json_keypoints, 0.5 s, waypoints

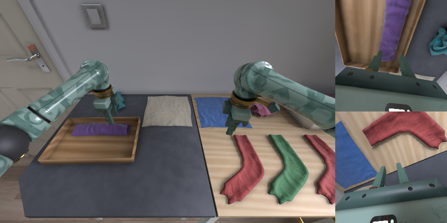R 526 -230 118, 0 0 -100, -97 22 -1, 30. L 617 239 87, 0 0 -100, 100 0 0, 47. Base. Head 0 42. Camera 193 0 501, 74 0 -67, 0 -100 0
{"right": {"points": [525.3, -230.0, 237.7, 550.4, -235.9, 117.8, 501.4, -224.7, 117.6]}, "left": {"points": [616.4, 239.1, 206.8, 650.0, 238.4, 86.8, 583.1, 238.7, 86.8]}, "base": [0.0, 0.0, 0.000], "head": [-0.002, 0.733]}

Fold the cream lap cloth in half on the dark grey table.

{"right": {"points": [585.4, -169.9, 217.7, 612.5, -173.0, 97.8, 559.5, -167.9, 97.6]}, "left": {"points": [626.8, 159.2, 206.8, 654.9, 158.4, 86.7, 597.9, 158.7, 86.9]}, "base": [0.0, -0.2, 0.000]}
